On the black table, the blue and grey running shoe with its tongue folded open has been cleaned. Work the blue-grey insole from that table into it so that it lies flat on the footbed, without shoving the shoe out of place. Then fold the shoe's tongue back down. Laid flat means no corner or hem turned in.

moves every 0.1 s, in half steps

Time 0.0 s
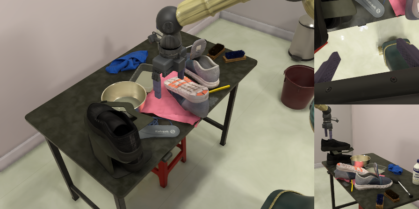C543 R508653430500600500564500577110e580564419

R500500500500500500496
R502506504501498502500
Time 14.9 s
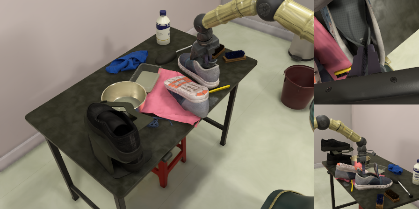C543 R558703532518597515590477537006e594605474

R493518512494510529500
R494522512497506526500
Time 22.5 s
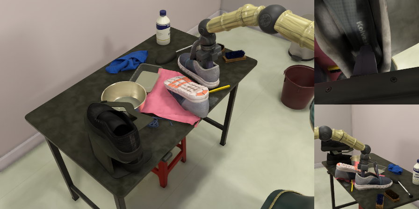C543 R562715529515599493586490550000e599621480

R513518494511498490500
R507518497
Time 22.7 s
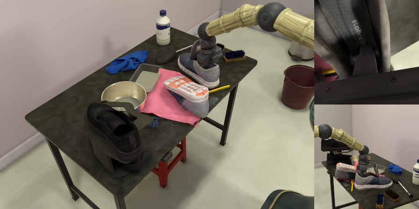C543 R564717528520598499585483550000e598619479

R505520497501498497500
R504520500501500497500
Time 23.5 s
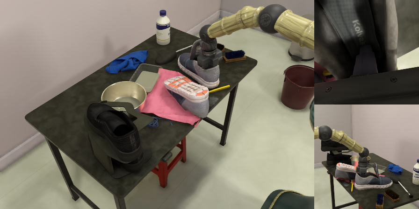C543 R563720527514599495586490550000e600621481

R496478515513500500500
R501484526523500498500
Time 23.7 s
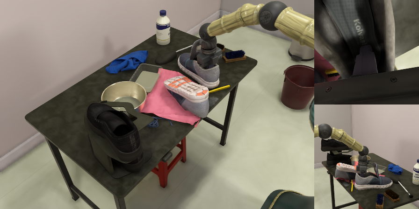C543 R562717528514599500586488549000e599617480

R503494530524500495500
R501500526522500496500
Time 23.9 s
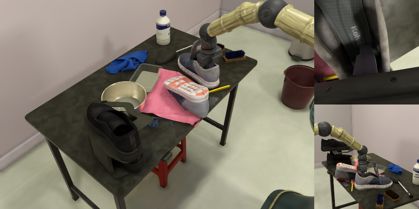C543 R562717531515599507586483548000e597615478

R500510518516500497500
R501516511508500498500
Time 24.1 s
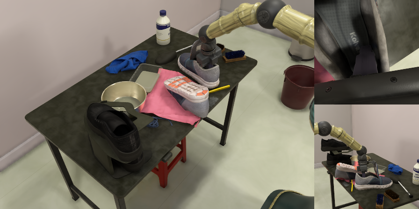C543 R562718534517597515586478546000e596615477

R500522504504500498500
R501520502504500498500
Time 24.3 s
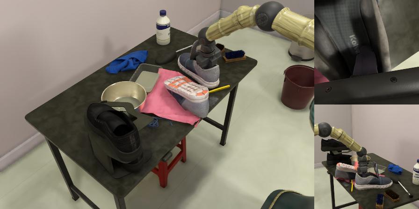C543 R562719534518597516586477546000e595618477

R500512500
R500508500
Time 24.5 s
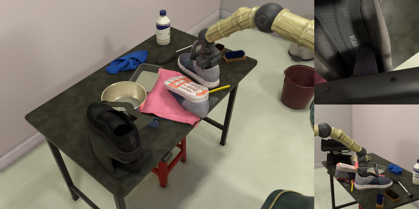C543 R562720534518597518585476546000e594618477

R498496501497500504500
R497484499494500505500
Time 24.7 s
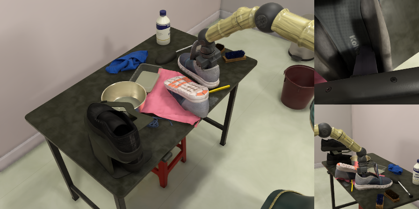C543 R562720534518597518585476546000e595617477

R494476496486500507500
R490474494479500508500
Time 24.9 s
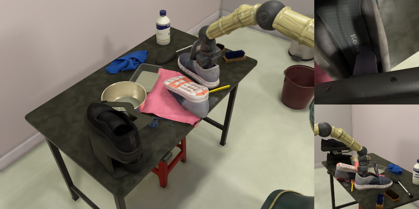C543 R562717534515598512586481547000e597616478

R488480493474500510500
R487482491472500511500
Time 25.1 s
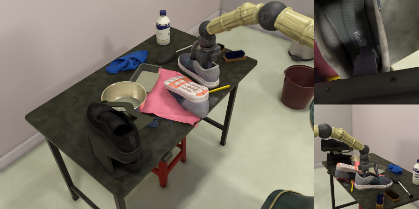C543 R560715533512599503587488549000e599619480

R489482492475502507500
R490484494478500506500
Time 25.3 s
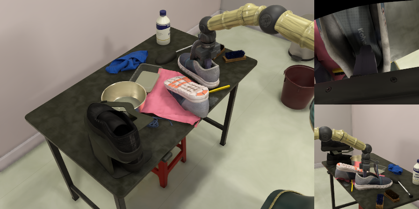C543 R559713532509599493587496549000e601624481

R496492495486500504500
hold
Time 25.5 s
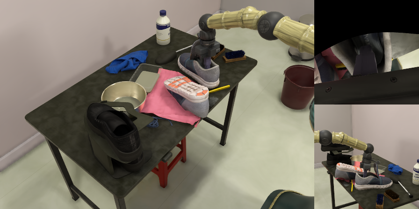C543 R558712532507599488587500549000e601628481

hold
hold
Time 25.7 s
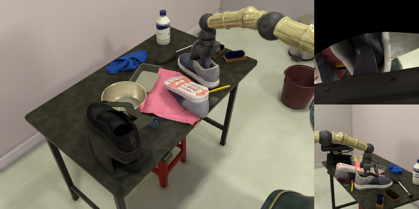C543 R558712532507599487587500549000e601628481

R495508498505500511500
R488514494508502523500
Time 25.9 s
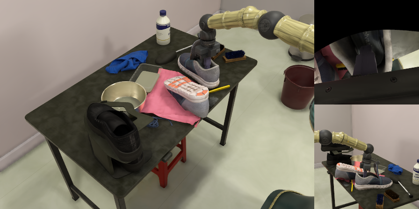C543 R558713532504599489587502549000e602625482

R488514493510502526500e541440525
R488518493509500524500e538462520
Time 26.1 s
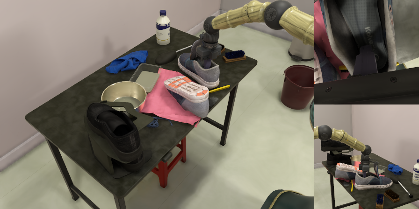C543 R557715531494600492587509549000e606618485

R490520494507500519500
R494520496503500512500
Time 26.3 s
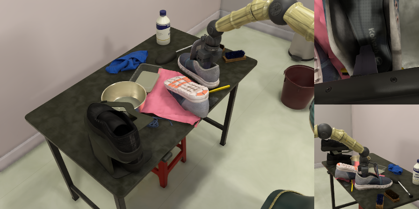C543 R556717530488599495586513549000e609616486

R496522497502500508500
R496524497501500506500
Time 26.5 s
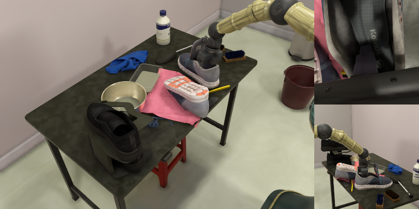C543 R555720530484599496586516549000e610617487

R499514498
R497508499
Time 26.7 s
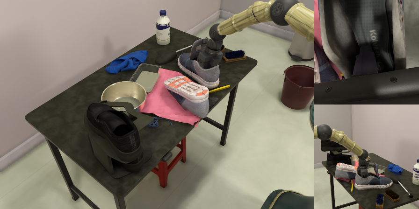C543 R555720530482598496585517549000e611617487

R494510496497500504500
R490508494495500509500
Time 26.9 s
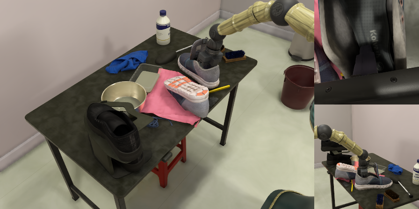C543 R555720530482598496585518549000e611618487

R488508494495500509500
hold
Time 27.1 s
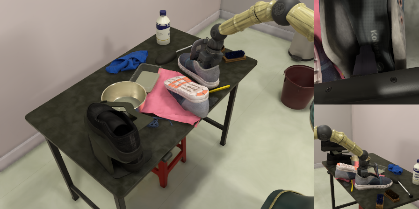C543 R554720530479598494585521549000e612618488

R496498495499498498500
R499482498499500494500
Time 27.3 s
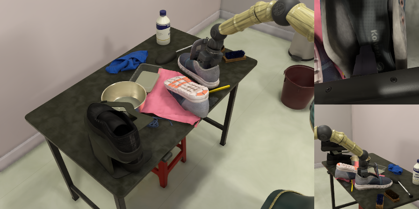C543 R554720529479598494585521549000e612618488

R504462505499500489500
R511444510501500484500
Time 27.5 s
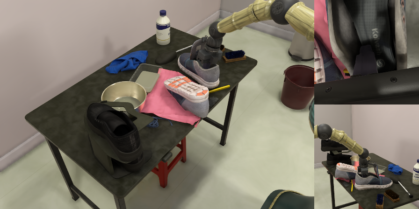C543 R554717530483598494585518549000e611616487

R514438511501500479500
R512432512502500477500
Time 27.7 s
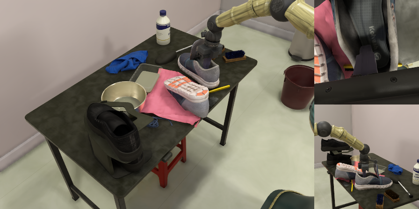C543 R556710531490599494587511549000e608612485

R510428511502500481500
R506424508502500486500
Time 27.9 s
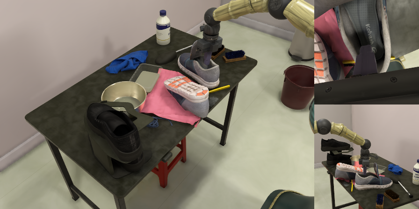C543 R557702532498600495587504549000e606609483

R504438505500500491500
R503456501499500494500
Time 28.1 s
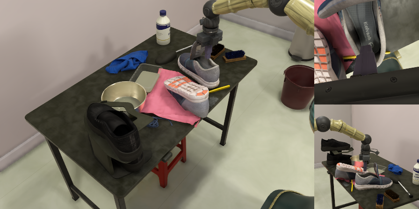C543 R557695533501600496587501549000e605605482

R500476500
R500490500
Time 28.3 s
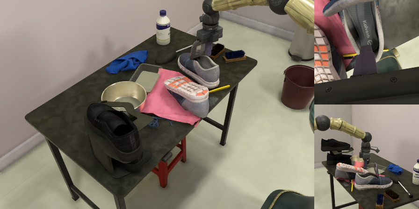C543 R557692533503600496587500549000e605604482

hold
hold
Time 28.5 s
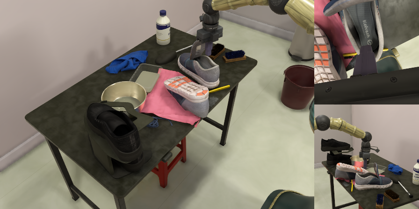C543 R557692533503600495587500549000e605604482

R498488505506500504500
R494476510512500507500
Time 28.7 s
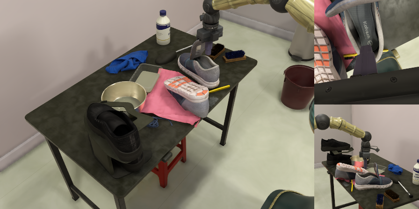C543 R557690534501600498587500549000e605602481

R492458515520500510500
R489450519524500513500
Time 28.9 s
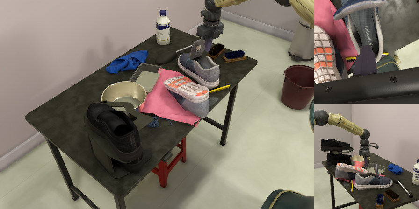C543 R556686536497600506587500549000e606596480

R485444529527500516500
R478450543527500516500
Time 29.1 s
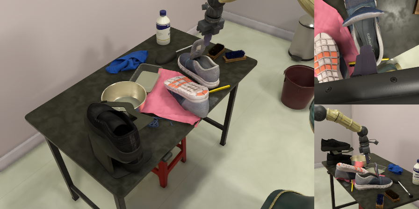C543 R554680539491598517587500549000e608589478

R465468565525500515500
R451488583521500512500
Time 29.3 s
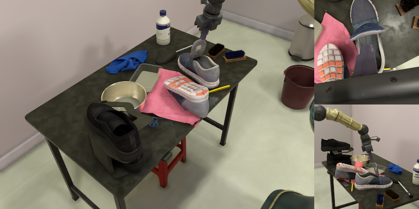C543 R550677547485596525587501549000e608589478

R452508582517500508500
R462524569514500507500
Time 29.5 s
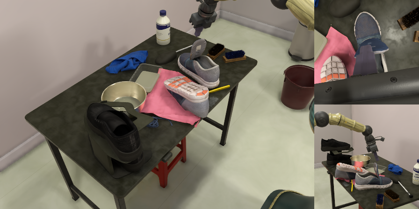C543 R545678555483594530587500549000e604598480

R480548538
R497566508
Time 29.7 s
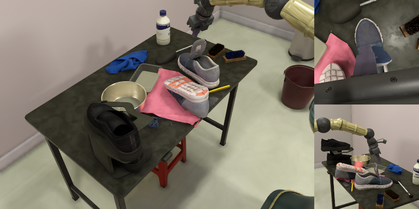C543 R543684558482593532587500549000e602608481

R512556479496500497500
R524534458488500494500
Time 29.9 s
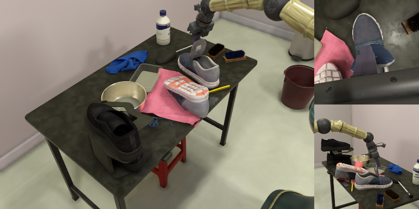C543 R545690555483594530587500549000e602609481

R528520451480500490500
R528522451476500487500
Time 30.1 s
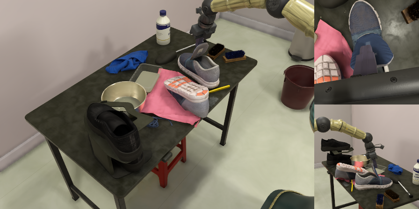C543 R548692550487597522587500549000e603607481

R523530456476500487500
R522532458479500488500
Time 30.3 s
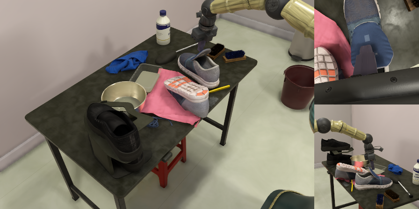C543 R550695545492599514587500549000e603608481

R517530470482500491500
R510526480488500493500
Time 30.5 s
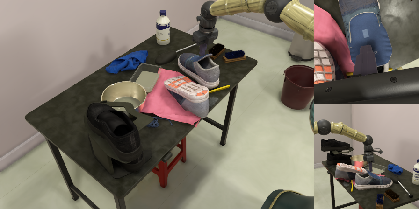C543 R552699543495600508587500549000e603611482

R507526486491500495500
R505524491494500496500
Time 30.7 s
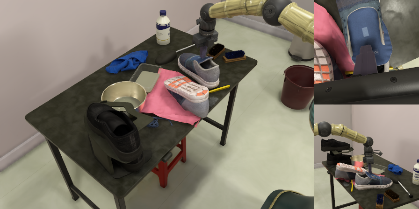C543 R553701541497600505587500549000e602614482

R505516496
hold
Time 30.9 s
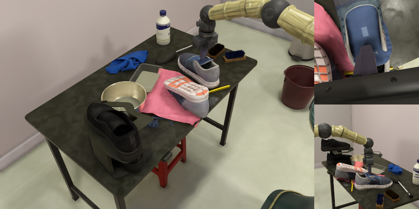C543 R553703541498600505587500549000e602617482

hold
hold
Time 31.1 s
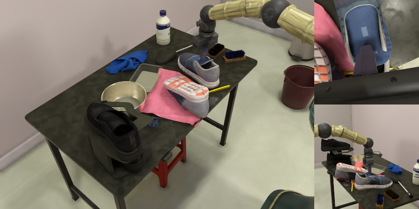C543 R553703541498600505587500549000e602617482

R501480497497500499500
R503458492494500496534
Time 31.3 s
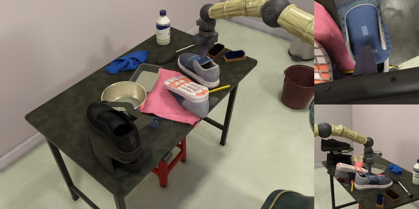C543 R553700541498600503587500549000e602616482

R507434488494500496500
R511420481495500498540e517430503
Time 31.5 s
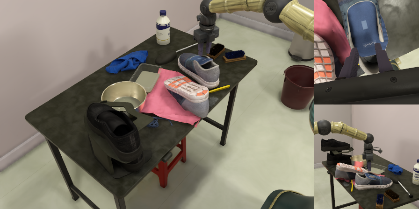C543 R554692539499600501587500549043e602612481

R514414478497500499540
R514420478497500499540
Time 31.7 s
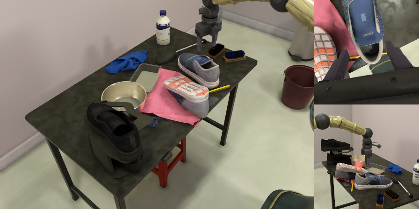C543 R555683537500600501587500549081e605602481

R508438481
R505458487500500500500
